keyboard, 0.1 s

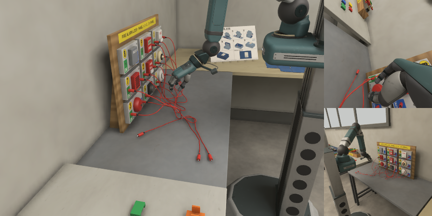R 45 438 1059, -30 93 23, -87 -16 -46, 14, tips 15 27 124, 15 67 125, 7 43 74. Base. Camera 1442, -2 45 89, 100 4 0

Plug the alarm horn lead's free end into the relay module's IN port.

> f5 s11 k7 e5 x1
